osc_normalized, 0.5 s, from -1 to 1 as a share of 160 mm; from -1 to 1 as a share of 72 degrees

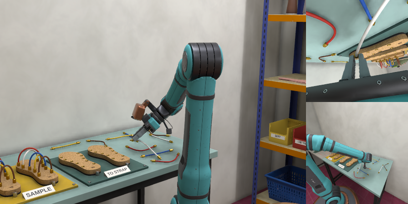R 471 -40 78, 34 67 -66, -89 45 0, 10. Camera -980 1003 627, 77 -61 -21, -62 -79 1

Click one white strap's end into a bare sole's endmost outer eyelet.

[0.165, 0.343, 0.434, -0.241, 0.041, 0.488, 1.00]
